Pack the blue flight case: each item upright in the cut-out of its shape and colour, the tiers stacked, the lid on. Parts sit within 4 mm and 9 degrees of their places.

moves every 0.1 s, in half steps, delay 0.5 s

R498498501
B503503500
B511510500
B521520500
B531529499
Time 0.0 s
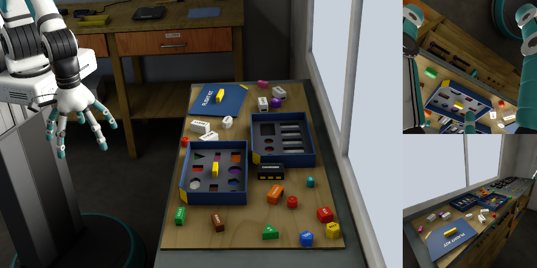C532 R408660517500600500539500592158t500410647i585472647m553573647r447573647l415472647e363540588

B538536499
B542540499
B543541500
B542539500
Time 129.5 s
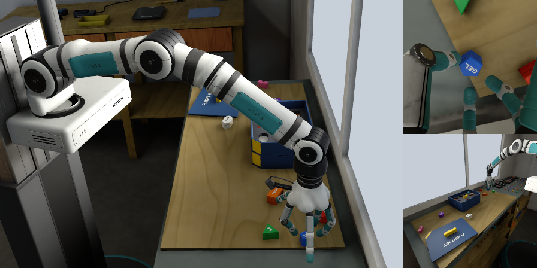C532 R551715475500600500598500518046t500469646i612464630m518525646r481525647l388464630e468603509

R498520501t500504500m497496500r503496500l499500499
Rt500504500m497496500r503496500
R497502499t500504500r503496500
Rt500504500m497496500r503496500
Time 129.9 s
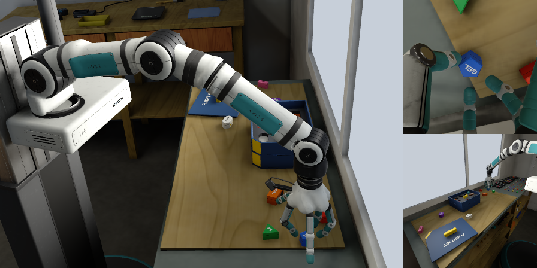C532 R551717476500600500598500518044t500470646i612464630m517524646r482524647l388463630e468605510

Rt500504500m497496500r504496500
Rt500504500m497496500r504496500
Rt500500501m498498500r502497500
Rt500504497i499500501m497496497r503496497l499500499
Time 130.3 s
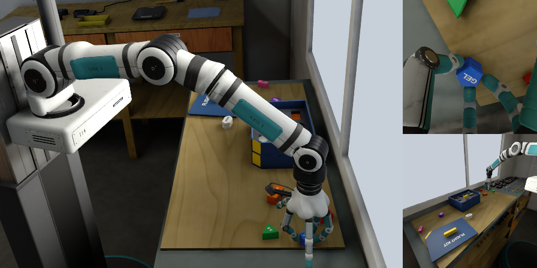C532 R551720476500600500598500518033t500475646i612464630m514520647r486519647l389464631e468607509

Rt500510494i494502505m494493495r505492494l502501502
Rt500515492m493490493r508490493l505502505
R498494501t500513493i494502505l507502506
R497478503i494502505l507502506
R498460507499498498500i494502505l506502505
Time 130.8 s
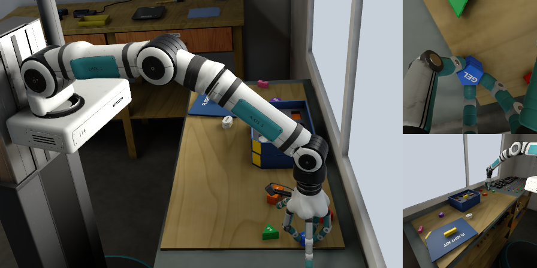C532 R551720476500600500598500518027t500477647i612464630m513517647r488516648l389464631e468607509

R499444522499494498500i494502504
R499434542499488498500i494502504r507490494l503501502
R504434568499482498500i494502504
R506440587499476498500i493502504
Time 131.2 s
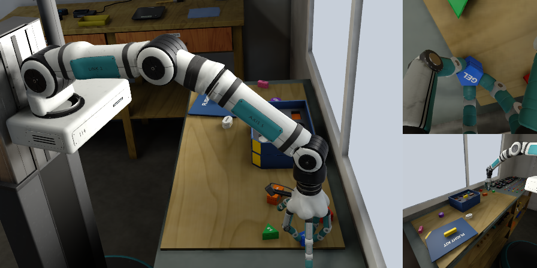C532 R551720476500600500598500518024t500479646i606466635m512516646r488516646l394466636e468605510

R506450595499474498500
R507458599499472498500
R508466601499472498500i497501502
R509472602499472498500
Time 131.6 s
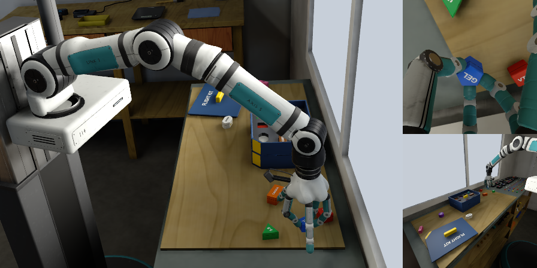C532 R551708483501600499597499524024t500479646i599468640m512516646r488516646l401468640e466593515

R507476605499470498500
R509478604501470497500
R509482604501470497500i500500499
R509486604501472497500
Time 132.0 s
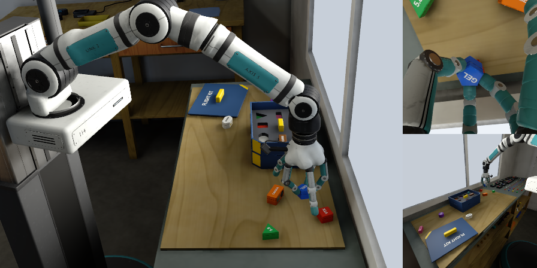C532 R553698504503600499590498543024t500479646i593470643m512516646r488516646l403469642e465583526

R510488606501472497500
R512490606501470496500i498501501
R512494606501470496500
R512498606501470497500
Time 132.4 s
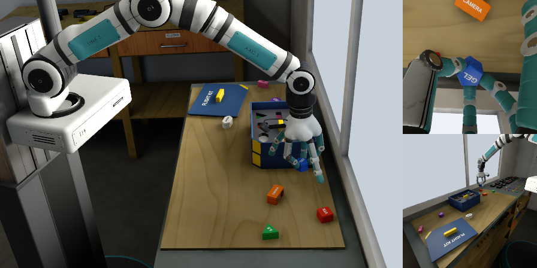C532 R556693527505600499579497562024t500479646i591470645m512516646r488516646l403469642e464579537

R512502606503470497500
R511508602503472497500
R510520587501476497500
R508534569501480497500
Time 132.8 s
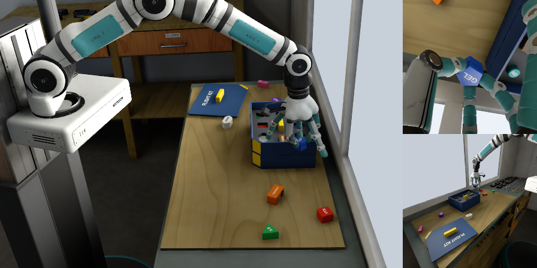C532 R559692550507600500563495578024t500479646i590471644m512516646r488516646l403469642e465579547

R506536542501488497500
R502530518501494497500
R497516505
hold
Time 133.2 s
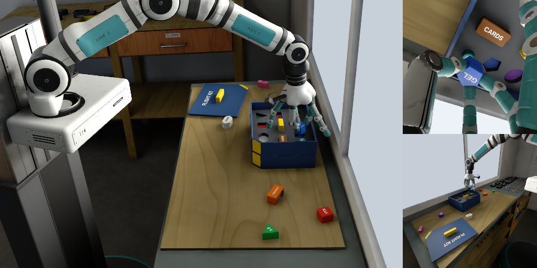C532 R562693573509600503545493589024t500479646i589471645m512516646r488516646l403469642e467585557

R497498499
hold
hold
R502500499
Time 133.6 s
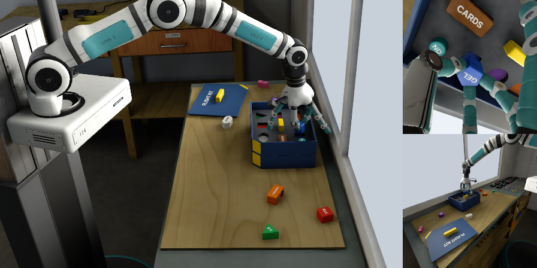C532 R563701581509599504537493593024t500479646i589471645m512516646r488516646l403469642e469591560

R504504499500498500500
R501508497
R497508499
R497506499
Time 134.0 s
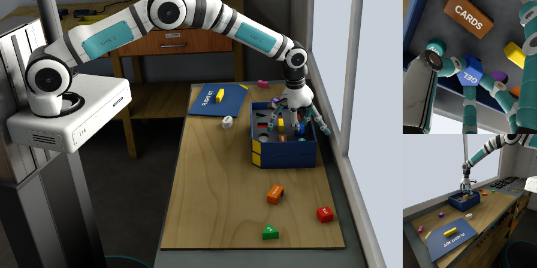C532 R563701581510599504537492593024t500479646i589471645m512516646r488516646l403469642e469591560

R498506501
R498508501
R497508499
hold
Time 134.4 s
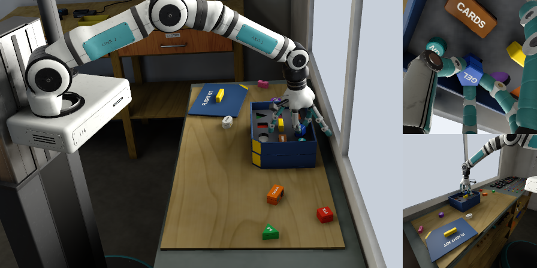C532 R564703581509599504536493593024t500479646i589471645m512516646r488516646l403469642e469593560

hold
hold
Rt500506497m497495497r503495497l499500499
Rt500501500m500499500r500499500l499500500
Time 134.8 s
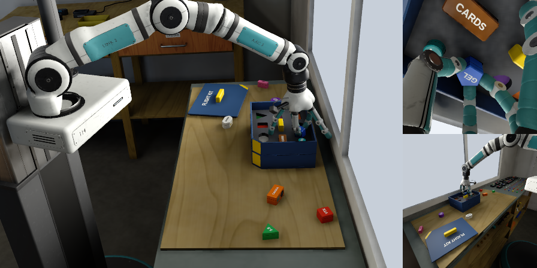C532 R564705582509599504536493593024t500479646i589471645m512516646r488516646l403469642e470595560

Rt500499500m500501500r500501500
Rm500501500r500501500l498499499
Rt500499499m500501499r499501499
Ri502499499m501501500r499501500l499500499
Rt500498500m502502500r498502500
Rt500498500r497503500
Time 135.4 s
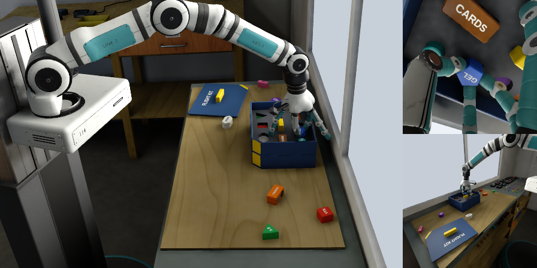C532 R564706581509599504536493593026t500478646i589471645m513517646r488516647l404469643e470595560

Rt500499500m501501500l497499498
Rt500501500r497503501
R498498501r497503501
Rr496504502
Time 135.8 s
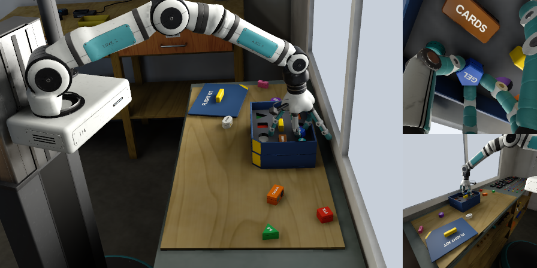C532 R564706581509599504536493593029t500476646i589471645m513518646r488517646l404469643e470595560

hold
R497492499t500497500i504499498m502503500r493508502l494498496
R497478499t500494500i512496493m503505500r491512502l489496492
R499462498i513496492m503505500r490512501l490496493
R497446499t500496500i513496491r496505500l488496490
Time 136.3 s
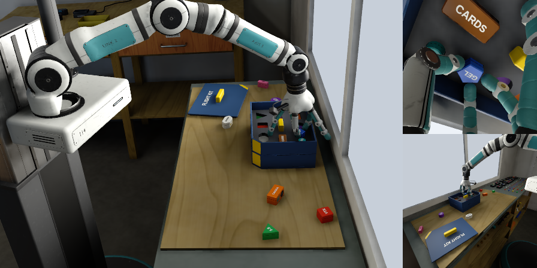C532 R564705581510599504536492593031t500476646i591471645m515519646r487518645l405470643e470595560

R496446499t500498501i512496491m501502501r501499500l492497493
R496454499i509497492r503496500l494498495
R497472499i506498495l495498496
Ri502499498
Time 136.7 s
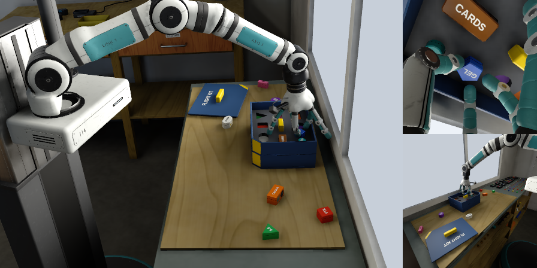C532 R564703582510599504536492593042t500472646i597469641m517522646r481526647l399468640e469592560

Ri504499497
Ri503499497l498500498
hold
Rt500498500i499500500m501501500r500501500l495499495
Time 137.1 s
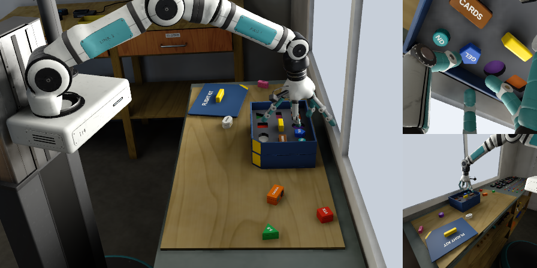C532 R564693582510599504536492593047t500469647i611464631m518525647r480527647l390464631e467587559

Ri486504511l507502506
Ri486505511l509502507
Ri485505510l514504511
Ri485505509l515505510
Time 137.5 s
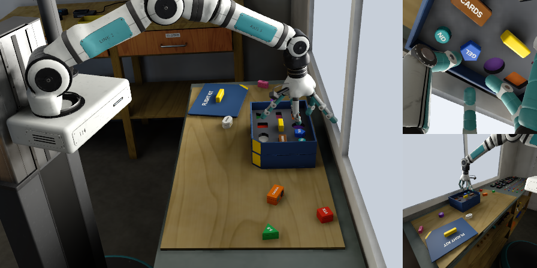C532 R564692582509599504536493593046t500469647i613463629m518525647r481525647l389464631e467587559

Ri484505508l515505509
Ri484505507l516505508
Ri483505506l516505507
Ri483505505l517506506
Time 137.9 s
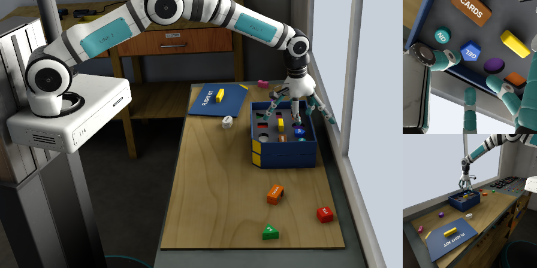C532 R564692582509599504536493593049t500467647i600468639m519526647r481526647l399467639e467587559

Ri483506504l517506505
Ri483506503l517506504
Ri483506502l518506503
Ri483505501l516505502
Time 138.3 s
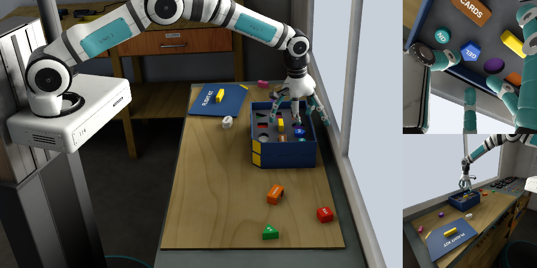C532 R564692582509599504536493593049t500467647i581474648m519526647r481526647l416473649e467587559

R497494491500508500500i483505500l513504501
R495490478501518502500i483505499l509503500
R495488460503534501500i486505498l506502499
R494490443502548499500i490504498l505501499
